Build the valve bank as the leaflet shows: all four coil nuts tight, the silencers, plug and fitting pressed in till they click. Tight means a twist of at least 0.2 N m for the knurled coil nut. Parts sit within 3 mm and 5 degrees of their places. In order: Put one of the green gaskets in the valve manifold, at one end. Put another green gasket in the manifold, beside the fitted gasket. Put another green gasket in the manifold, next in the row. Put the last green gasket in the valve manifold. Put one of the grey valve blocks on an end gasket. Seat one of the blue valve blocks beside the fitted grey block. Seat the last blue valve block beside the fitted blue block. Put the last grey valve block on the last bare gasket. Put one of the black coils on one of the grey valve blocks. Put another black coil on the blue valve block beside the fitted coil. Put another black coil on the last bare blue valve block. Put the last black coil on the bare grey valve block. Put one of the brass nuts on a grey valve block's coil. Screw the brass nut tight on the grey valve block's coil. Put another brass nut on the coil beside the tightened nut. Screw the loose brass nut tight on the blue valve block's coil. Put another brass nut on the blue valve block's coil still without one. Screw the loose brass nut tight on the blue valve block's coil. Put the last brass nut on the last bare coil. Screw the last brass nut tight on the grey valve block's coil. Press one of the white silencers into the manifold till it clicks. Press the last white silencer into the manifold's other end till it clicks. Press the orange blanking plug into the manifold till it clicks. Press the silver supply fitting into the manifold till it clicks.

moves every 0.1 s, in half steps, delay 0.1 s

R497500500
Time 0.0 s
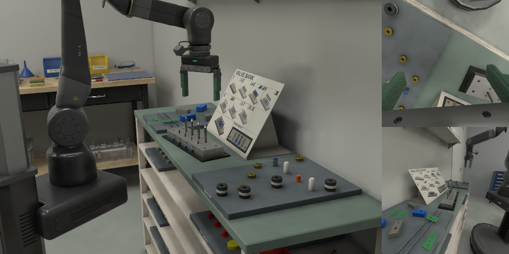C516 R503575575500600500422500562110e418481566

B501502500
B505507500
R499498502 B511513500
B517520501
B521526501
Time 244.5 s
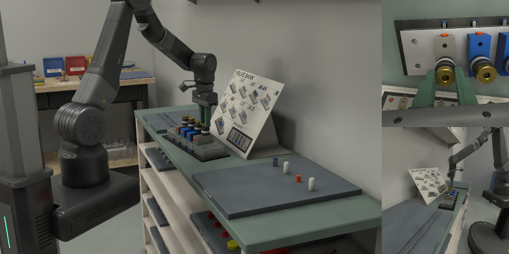C516 R508615639500600500460500591024e451496600

R498500499500610500500
R498500499500610500500
R500500500500610500500
R500500500500610500500
R500500500500610500500
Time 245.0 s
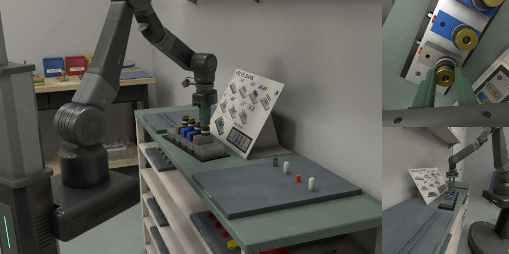C516 R508615640499600500560500580024e451496600

R500500500500610500500
R498500499500610500500
R498500499500610500500
R498500499500610500500
R498500499500602500500
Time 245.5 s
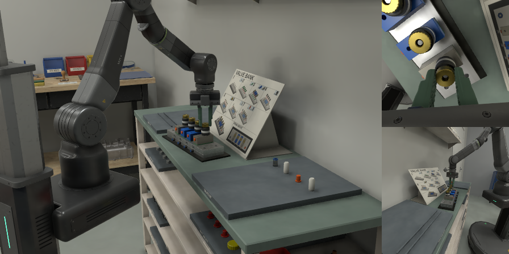C516 R508615640500600501599500486024e451496600

R498500499500564500500
R498500499500522500500
hold
hold
R498500499500500500512
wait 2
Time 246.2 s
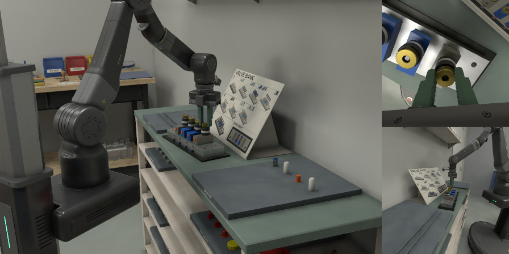C516 R508616640500600501586500450024e451496600

hold
hold
hold
R498498499500474500500
R498500499500430500500
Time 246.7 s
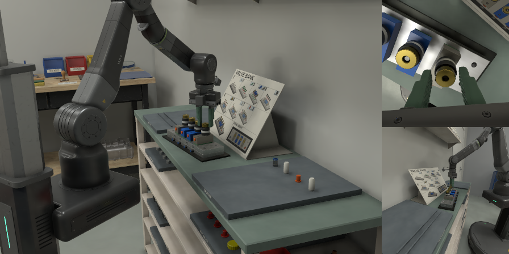C516 R508616640500600501588501452036e451496600

R498500499500402500500
R498498499500394500500
R498498499501392498500
R498498499501390498500
R498498499500390500500
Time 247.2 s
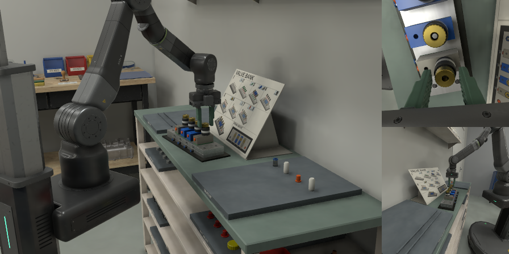C516 R508616640500600501590500544036e451496600

R498498499500392500500
R498500499500392500500
R498498499500392500500
R498498499500392500500
R498498499501392498500
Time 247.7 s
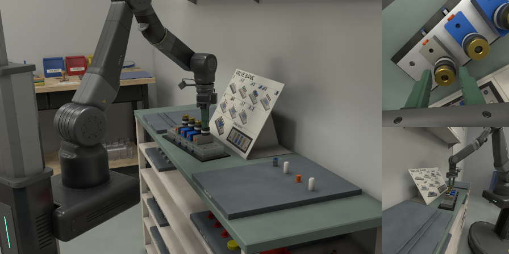C516 R508616640499600500507500600036e451496600

R498500499501392498500
R498498499500392500500
R498498499500392500500
R498500499500392500500
R498500499498392499500
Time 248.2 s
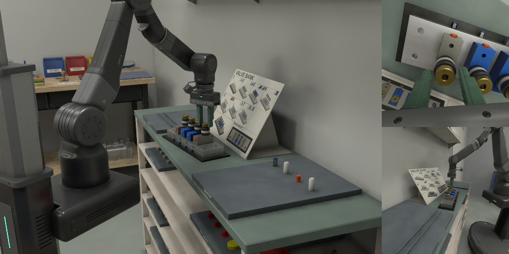C516 R508616640500600501417499556036e451496600

R498498499501390498500
R498498499500390500500
R500498497500392500500
R498498499500392500500
R498498499501392498500
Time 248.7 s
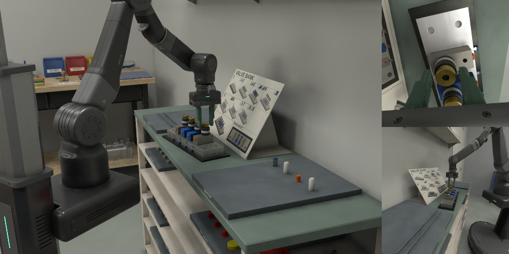C516 R508616640500600500410500456036e451496600

R498498499501392498500
R498498499500392500500
R498500499500392500500
R498500499500392500500
R498498499500416500500
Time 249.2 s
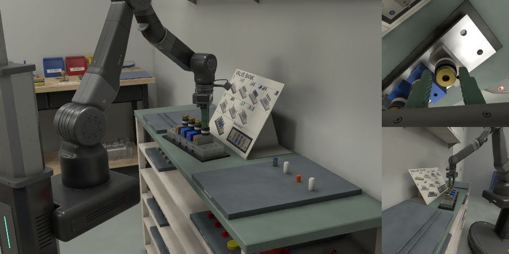C516 R508616640500600500493500400036e451496600

R498498499500460500500
hold
hold
R498498499501502498464
hold
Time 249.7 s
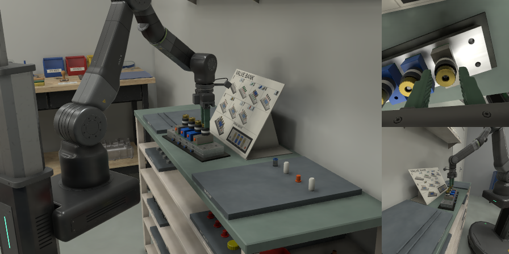C516 R508616640500600500521500402036e451496600

R498498499500500500500
hold
hold
hold
R498500499500508500500
R498500499500546500500
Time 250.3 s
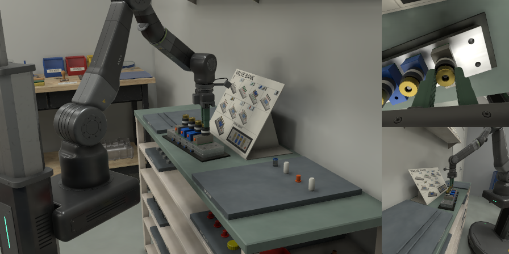C516 R508616640500600500520500402024e451496600

R498500499500588500500
R498500499500606500500
R498500499500608500500
R498500499500608500500
R498500499500608500500
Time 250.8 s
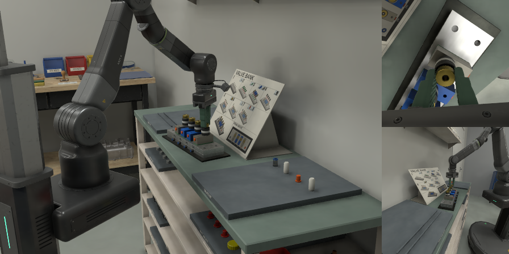C516 R508616639500600500446500416024e451496600

R498500499500608500500
R498500499500608500500
R498500499500610500500
R498500499500610500500
R500500500500608500500
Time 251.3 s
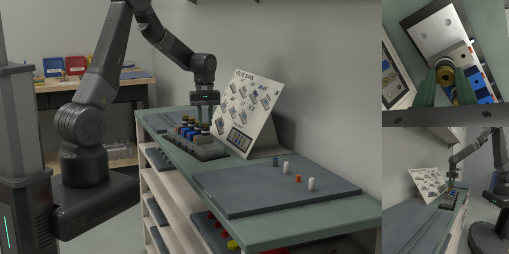C516 R508616639500600500400500504024e451496600

R500500500500608500500
R500500500500608500500
R500500500500608500500
R500500500500610500500
R500500500500610500500
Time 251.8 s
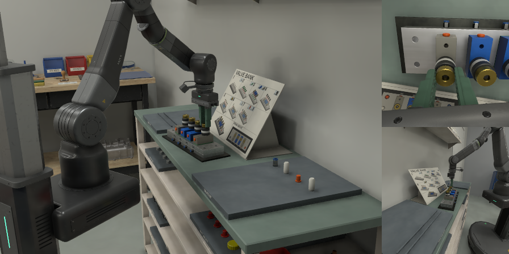C516 R508616639500600500453500588024e451496600

R500500500500608500500
R500500500500608500500
R500500500500608500500
R500500500500608500500
R500500500500608500500
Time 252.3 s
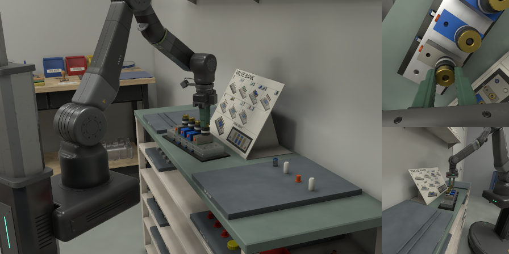C516 R508616640500600500554500584024e451496600

R498500499500610500500
R498500499500610500500
R498500499500608500500
R498500499500608500500
R498500499500602500500
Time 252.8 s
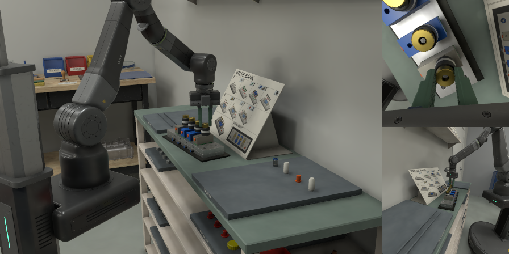C516 R508616640500600500600500496024e451496600

R498500499500562500500
R498500499500520500500
hold
hold
R498500499500500500512
hold
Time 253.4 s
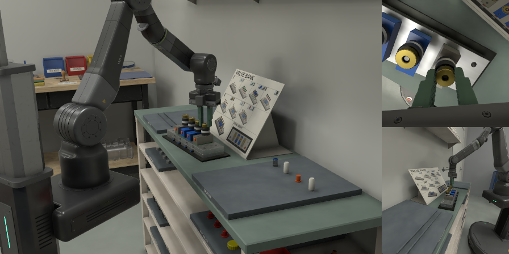C516 R508616640500600500586500449024e451496600

hold
hold
R498498499500476500500
R498498499500430500500
R498498499500400500500
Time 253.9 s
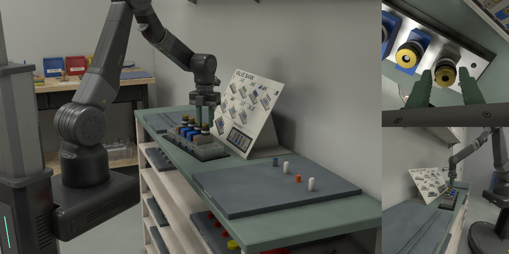C516 R508616640500600500590500456036e451496600

R498498499500392500500
R498498499500392500500
R498498499500392500500
R498498499500392500500
R498498499500392500500
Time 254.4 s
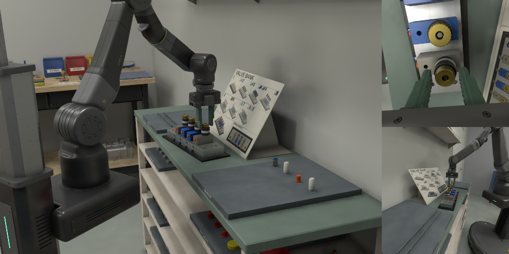C516 R508616640500600500585500553036e451496600

R498500499500392500500
R498500499500392500500
R498498499500392500500
R498498499500390500500
R498498499500390500500
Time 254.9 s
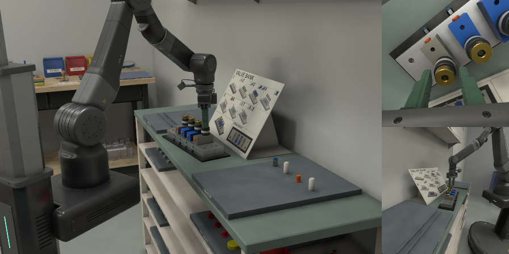C516 R508616640500600500497500600036e451496600

R498500499500392500500
R498500499500392500500
R500498497500392500500
R500498497500392500500
R498498499500392500500
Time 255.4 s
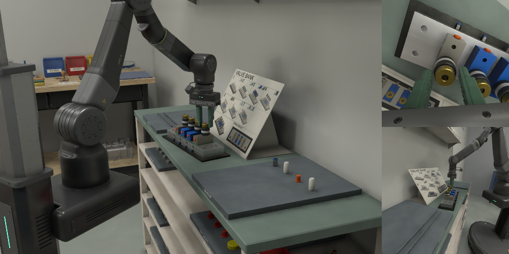C516 R508616640500600500412500547036e451496600

R497498500500392500500
R498498499500392500500
R498500499500392500500
R498500499500390500500
R498498499500390500500
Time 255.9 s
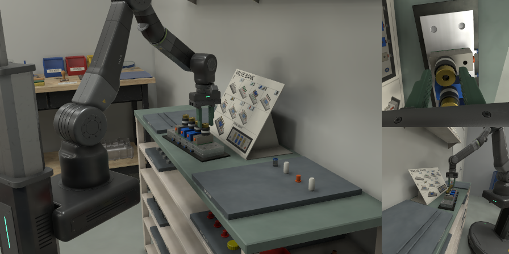C516 R508616640500600500415500448036e451496600

R498498499501392498500
R498498499501392498500
R498498499500392500500
R498498499500416500500
R498500499500462500500
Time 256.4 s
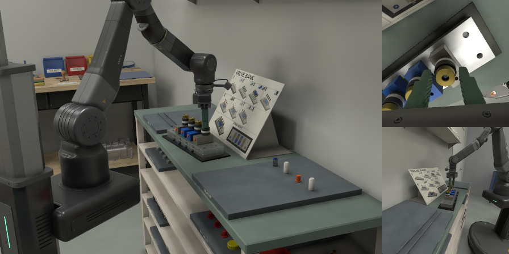C516 R508616640500600500503500400036e451496600

R498500499500492500500
hold
R498498499
R498498499500500500464
hold
hold
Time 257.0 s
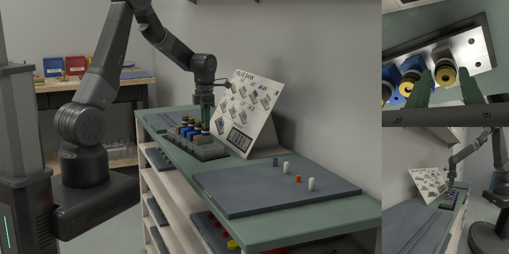C516 R508616640500600500520500402036e451496600

hold
hold
hold
R498498499501526498500
R498498499501570498500
R498498499500598500500
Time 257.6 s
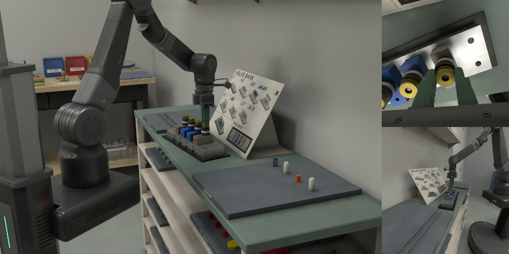C516 R508616640500600500512500401024e451496600

R498498499500606500500
R498498499500608500500
R498498499500610500500
R498498499500610500500
R498498499500608500500
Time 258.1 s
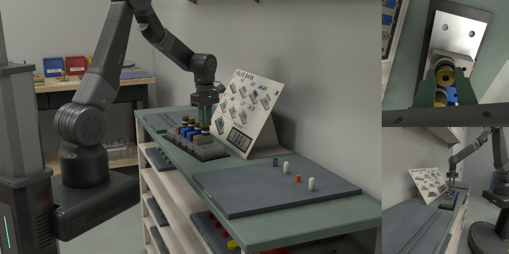C516 R508616639500600500423500436024e451496600

R498498499500608500500
R498498499500608500500
R498498499500608500500
R500498500500610500500
R500498500500610500500
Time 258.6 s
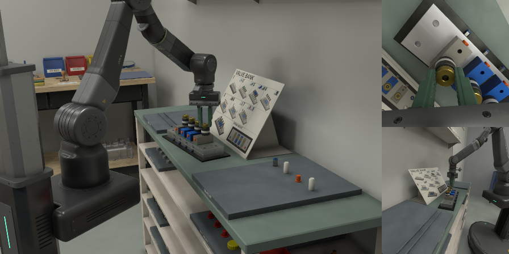C516 R508616639500600500406500535024e451496600

R500498500500608500500
R500498500500608500500
R500498500500608500500
R500498500500608500500
R498498499500608500500
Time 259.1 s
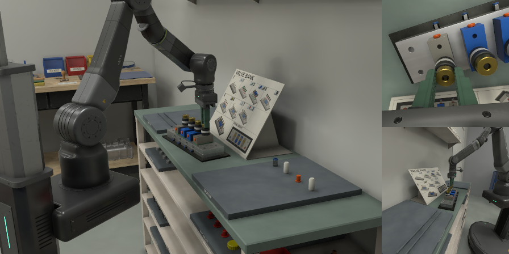C516 R508616640500600500483500599024e451496600

R498498499500608500500
R498498499500610500500
R498498499500610500500
R498498499500608500500
R498498499500608500500
